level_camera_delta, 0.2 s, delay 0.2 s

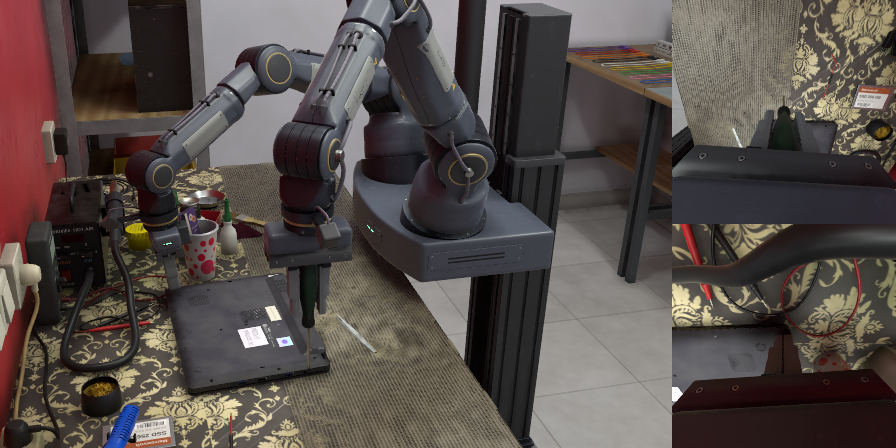R -300 715 1329, 10 99 3, -34 0 94, 0. L -34 553 963, 0 100 0, -97 0 -24, 26. Base. Camera 747, 0 41 91, 100 -1 0

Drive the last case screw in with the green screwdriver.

R500498500500500500499 L500500500500500500474 B500500500
